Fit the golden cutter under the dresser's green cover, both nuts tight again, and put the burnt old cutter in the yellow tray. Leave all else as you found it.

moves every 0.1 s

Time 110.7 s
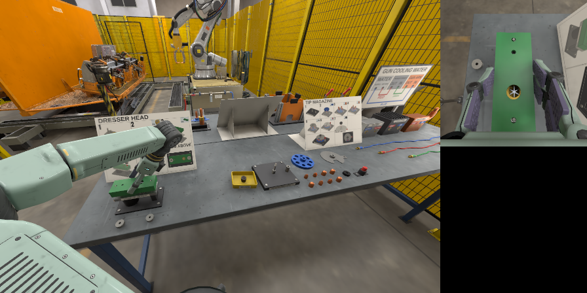C534 R416608341437577486478500598058e416545269

R501506500
R501506500
R500505500
R500505500
R501504500
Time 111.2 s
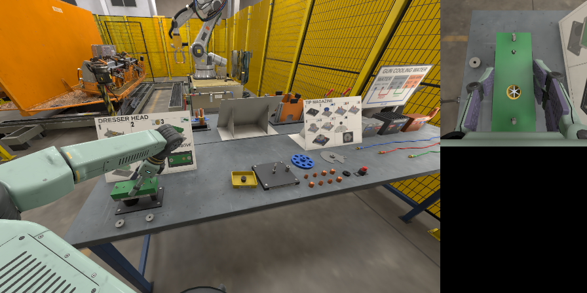C534 R416611341437576486478500598058e416546270

R501502500
hold
hold
R500500500
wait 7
R500500500500500500516
hold
hold
hold
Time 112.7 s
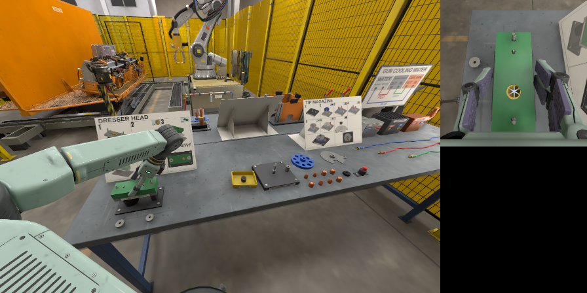C534 R416611341437576486478500598071e416546270

hold
hold
hold
R500494500
R500486500
R502476498
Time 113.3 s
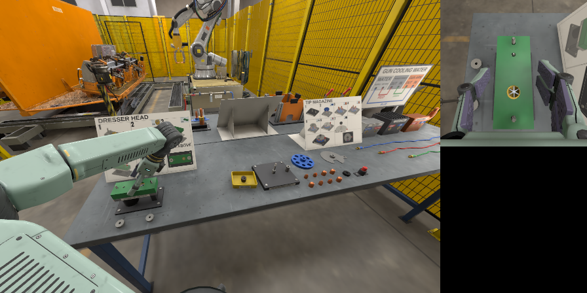C534 R416608341437577486478500598074e416545269

R503469496500500499470
R507474491502499493500
R511486485503499485500
R515499480504500479500
R518505476505500476500
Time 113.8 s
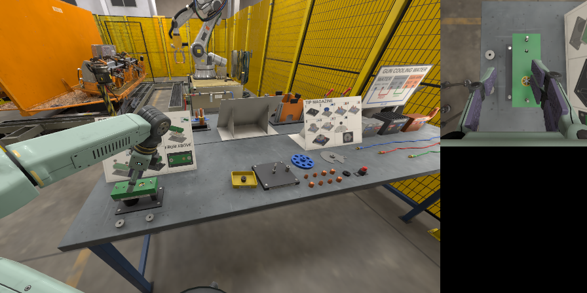C534 R422600334456589490478500598050e415543259

R519507475505500475500
R519507475505500475500
R518510477505500474500
R516514481505499475500
R513525485503499482500e489538475
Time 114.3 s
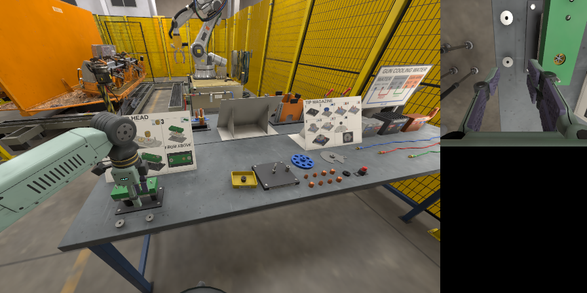C534 R431605323496600500477499597044e407557239

R509538489
R505539493
R502529497
R501516499
hold
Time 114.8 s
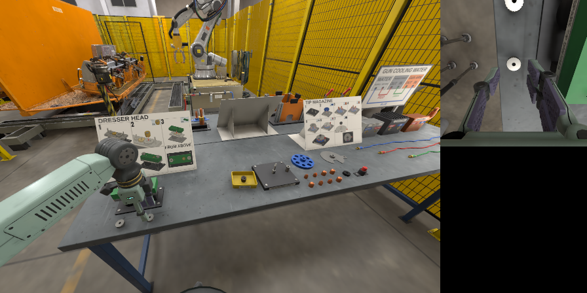C534 R433619320500600500477500597044e405567235

hold
hold
R499507501
R499515501
R499519500
R500518500
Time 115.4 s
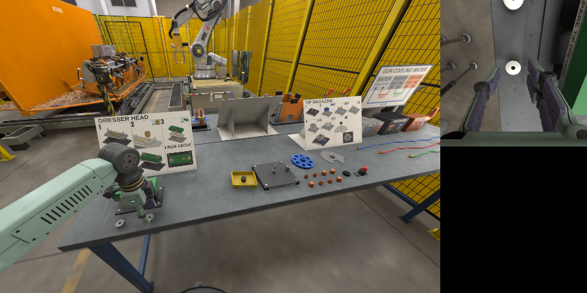C534 R433623321500600500477500597044e405569235

R500516500
R500513500
R500508500
R500503500
hold
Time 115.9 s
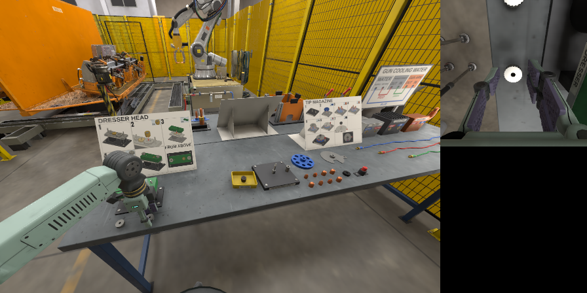C534 R433629321500600500477500597044e404572235

R500500500500500500475
hold
hold
hold
hold
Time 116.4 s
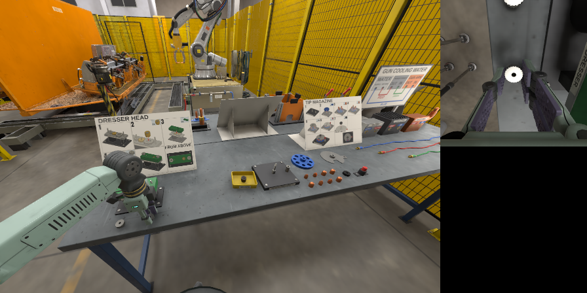C534 R433629321500600500477500597026e404572235

hold
hold
hold
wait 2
R500490500
R500478500500499500500
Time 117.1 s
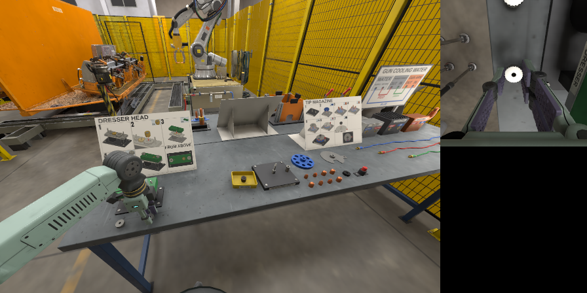C534 R433628320500600500477500597025e404571235

R500461500500493500500e503482501
R500450501500485500500e505474502
R500443504500479500500e507468505
R499444510500476500500
R497460528499473499500
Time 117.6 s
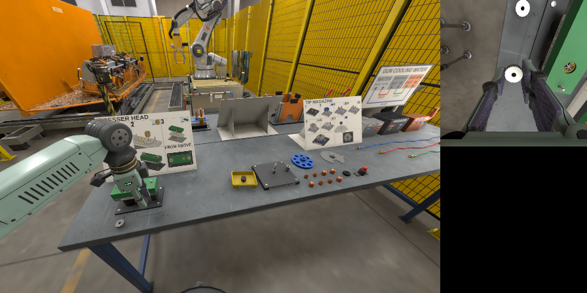C534 R432603322500600501452499588025e407558237

R496477546499470499500
R496493551500472500500
R496501545501476501500
R497509528501486501500
R498514514501494501500
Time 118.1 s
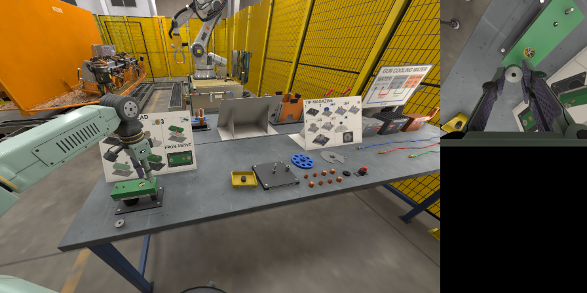C534 R430599343500600499420501560025e411549256

R499511505
R500505501
hold
hold
hold
R500502500
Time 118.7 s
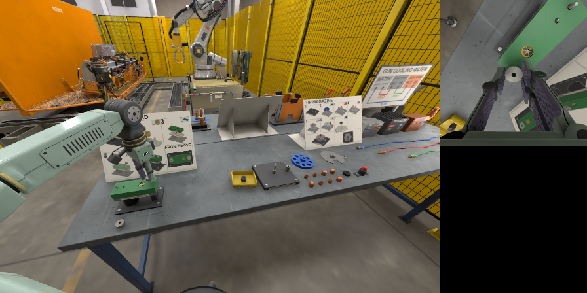C534 R430602344500600500419500559025e411550256

R500504500
R500506500
R500506500
R500506500
R499506500
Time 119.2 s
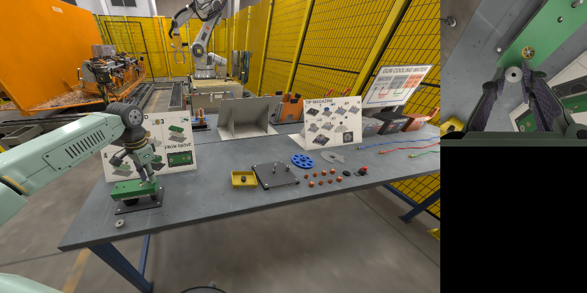C534 R430604344500600500419500559025e410551256

hold
R500502500
hold
hold
R500502500500524500500e496512502
R500502500500549500500
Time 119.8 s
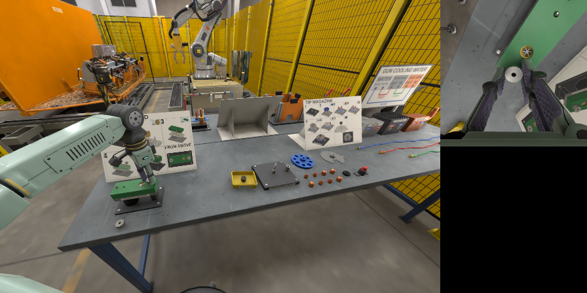C534 R430605344500600500434500575025e409553257

R500502500500562500500
R500502500500562500500
R500502500500563500500
R500502500500564500500e498508502
R500502500500563500500e499503501
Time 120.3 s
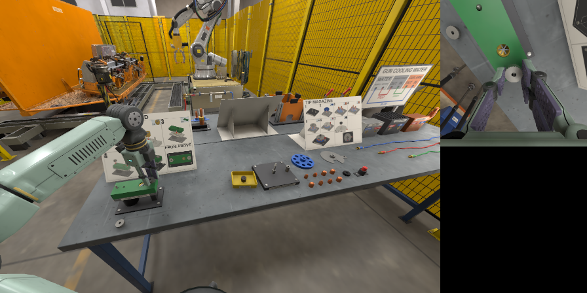C534 R430605344500600500536500593025e407561258

R500502500500564500500
R500502500499562500500e500501501
R500502500499562500500e501498500
R500502500500563500500
R500501500500562500500e500499500
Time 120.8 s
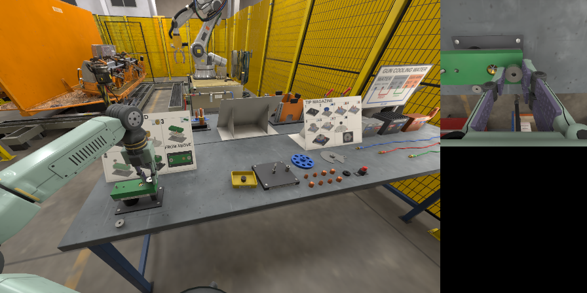C534 R430605344500600500599500510025e407561258

R500501500500562500500e500499500
R500501500500563500500
R500501500500562500500e501498500
R500501500500563500500
R500501500500562501500e499503500
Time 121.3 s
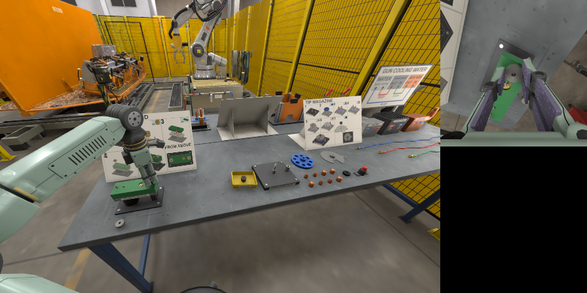C534 R430605344500600500553500415025e407561258

R500501500500561501500e500498499
R500501500500562500500
R500501500500562500500e500501500
R500501500500563500500e501496499
R500501500500562500500
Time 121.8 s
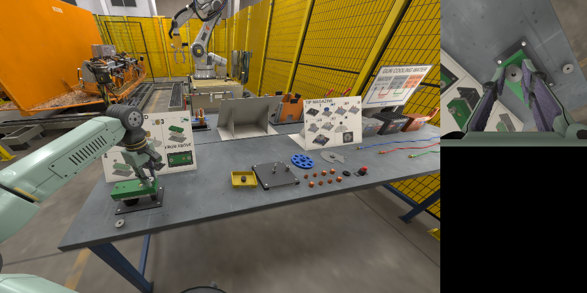C534 R430605344500600500449500414025e407561258

R500501500500563500500e499503500
R500501500500562500500e500499499
R500501500500563500500
R500501500500559500500
R500501500500537500500
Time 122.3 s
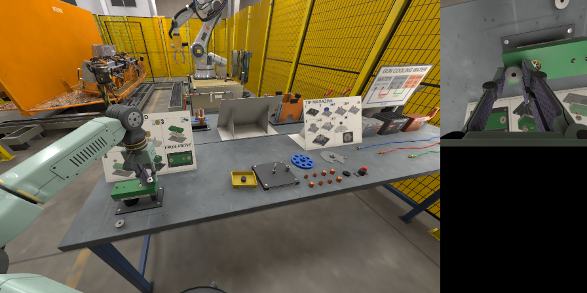C534 R430606344500600500400500502025e407563259

R500501500500514500500
hold
hold
R500501500500500500510
hold
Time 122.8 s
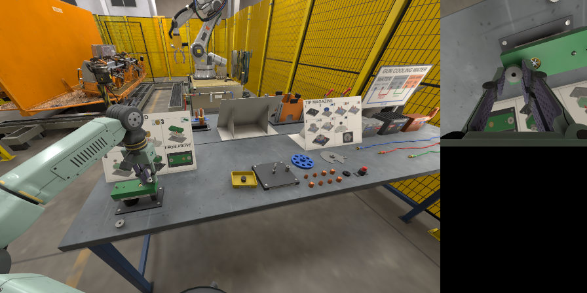C534 R430606344500600500400500508027e407564259

hold
hold
R500500500500496500500
R500500500500475500500
R500500500500452500500
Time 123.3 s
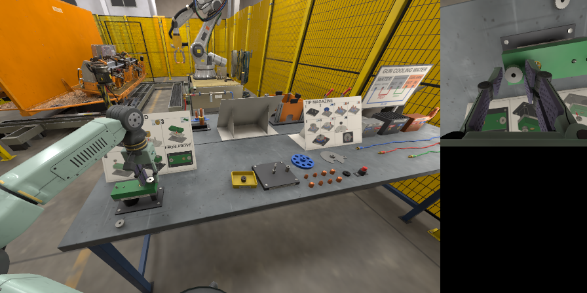C534 R430606344500600500401500485035e407564259

R500499500500439500500e504481495
R500499500500436500500
R499499500500436500500
R500500500500437500500
R500500500500436500500
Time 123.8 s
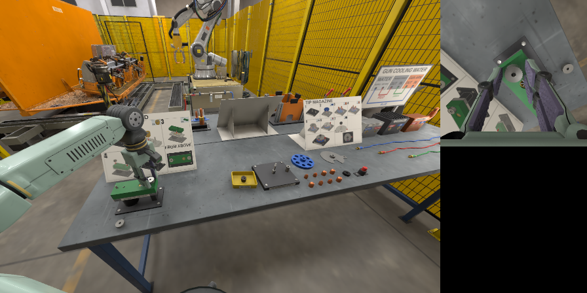C534 R430606344500600500469500405035e409555257

R500500500500436500500e503490498
R500500500500436500500e502495500
R500500500500437500500e501497499
R500500500500437500500e500501499
R500499500501437500500e500500499
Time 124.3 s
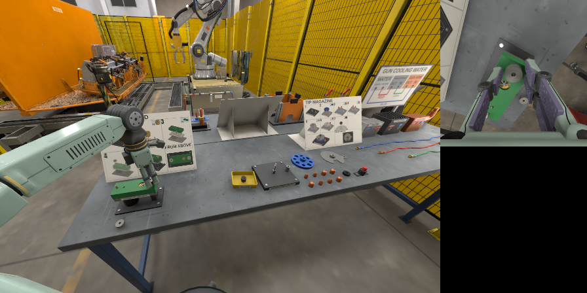C534 R430606344500600500573500431035e410551256

R500500500500437500500e499503501
R500500500500436500500e501497500
R500500500500437500500e499503501
R500500500500437500500
R500500500500436500500e499502501
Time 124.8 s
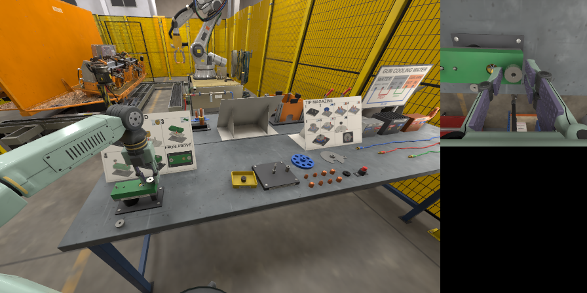C534 R430606344500600500594500535035e410551256

R500500500500436500500e500500500
R501500500500436500500e500501500
R500500500500436500500e501498500
R500499500500437500500e499502500
R500499500500440500484e498505501
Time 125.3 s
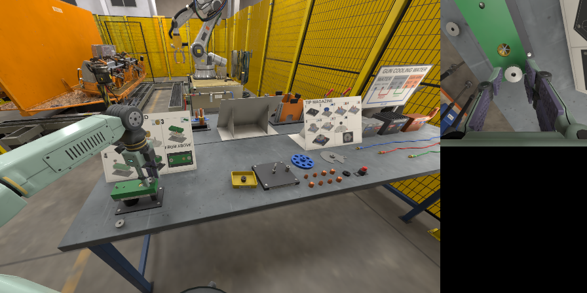C534 R430605344500600500520500598035e410552256

R500500500500461500500
R500501500500485500500
hold
hold
hold
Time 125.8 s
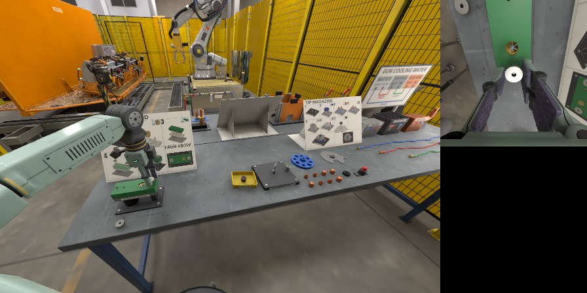C534 R430605344500600500485500599025e410552256

R500500500500505500500
R500500500500525500500
R500500500500548500500
R500500500500560500500
R500500500500562500500
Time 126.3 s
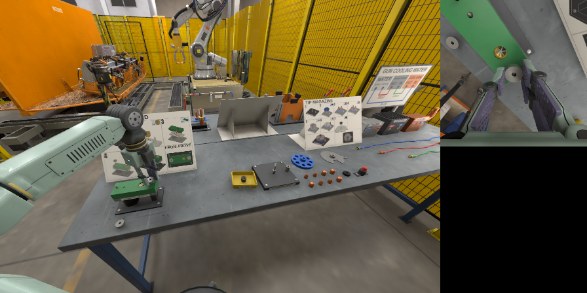C534 R430605344500600500549500587025e409557257

R500500500500563500500
R500500500500564500500
R500500500500563500500e500502502
R500500500500564500500
R500501500500563500500e500500500
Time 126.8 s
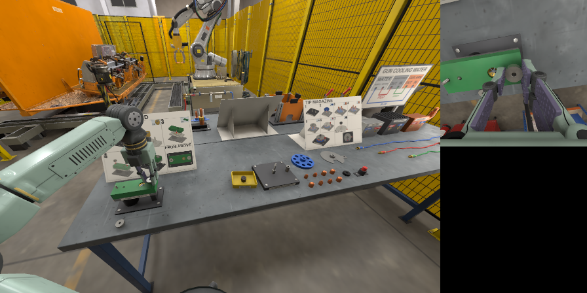C534 R430605344500600500600500505025e407561258

R500501500500564500500e500499499
R500501500500564500500
R500501500500565500500e501496499
R500501500500564500500
R500501500500562501500e499504501
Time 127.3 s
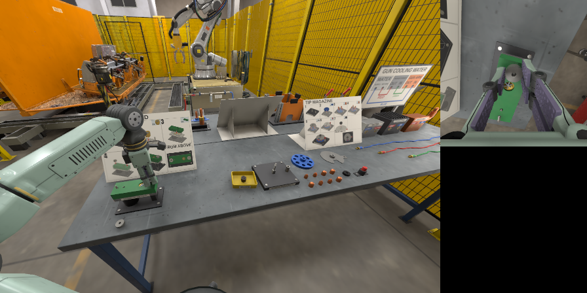C534 R430605344500600500537500407025e407561258

R500501500500564500500e500499499
R500501500500563500500
R500501500500564500500e499504500
R500501500500563500500e500499499
R500501500500563500500
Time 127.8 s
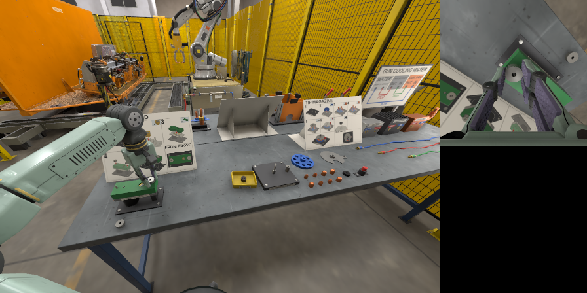C534 R430606344500600500433500426025e407562258

R500501500500563500500
R500501500500563500500
R500501500500559500500
R500501500500539500500
R499501500500515500500
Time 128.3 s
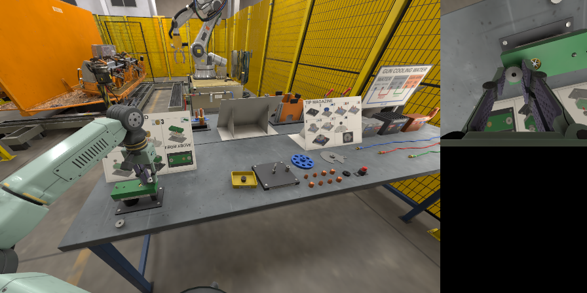C534 R430606344500600500400500506025e406567260

hold
hold
R500501500500500500510
hold
hold
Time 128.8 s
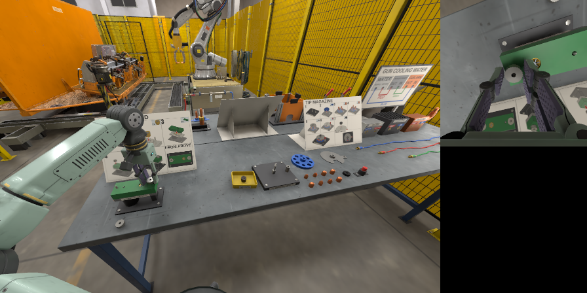C534 R430606344500600500400500508035e406567260

hold
R500499500500495500500e501494499
R500499500500475500500
R500500500500452500500
R500500500500439500500
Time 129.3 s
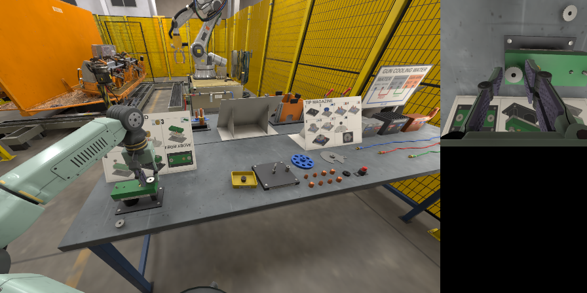C534 R430606344500600500407500464035e407564259

R500500500500436500500
R500500500500436500500
R500500500500436500500
R500500500500436500500
R499499500500436500500
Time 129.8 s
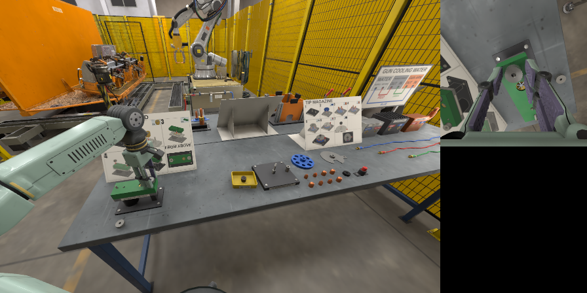C534 R430606344500600500481500402035e409556257

R500500500501437500500
R500500500501437500500e503492498
R500500500500437500500e502495499
R500500500500437500500e500500501
R500500500500436500500e500499500
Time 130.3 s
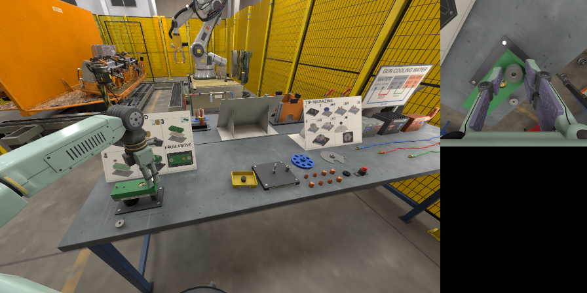C534 R430606344500600500586500449035e410552256

R500500500500437500500e499503500
R500500500500436500500e500501501
R500500500500438500500e500499500
R500500500500437500500e500500501
R500500500500437500500e501497499
